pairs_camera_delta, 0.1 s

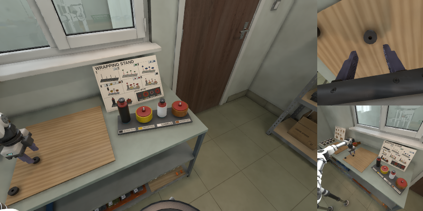R -571 223 633, 1 73 69, -29 -65 70, 52. Base. Camera 662, 0 -74 -67

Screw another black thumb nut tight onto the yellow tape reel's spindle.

position x=-17 y=+5 z=+3 rotation rx=+0.0 ry=-1.4 rz=-0.6
